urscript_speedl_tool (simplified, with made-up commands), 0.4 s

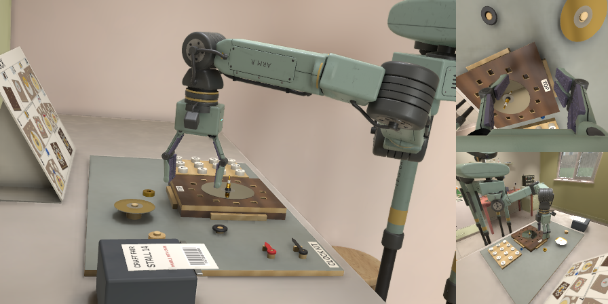R -32 309 1037, 1 100 1, -99 1 17, 84. Base. Camera 383, 3 24 97, 99 -11 0

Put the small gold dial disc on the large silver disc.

speedl(in_tool([0.178, 0.151, 0.009, 0.00, 0.00, 0.00]), a=5)
rq_move(76)
set_base([0.000, 0.000, 0.000])
